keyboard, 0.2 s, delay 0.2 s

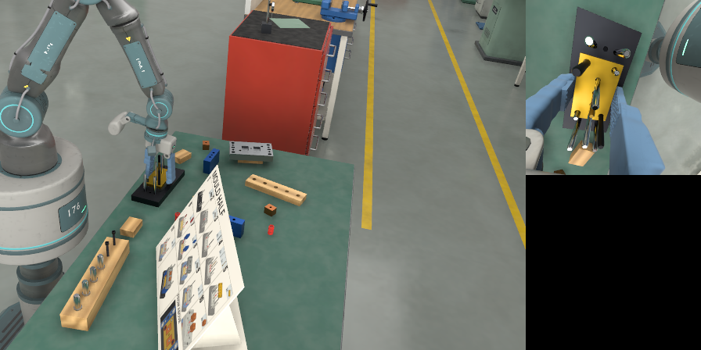R -262 879 1344, -13 99 3, -95 -13 27, 57. Base. Camera 924, 6 53 84, 99 -11 0

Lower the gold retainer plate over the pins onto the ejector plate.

> z15
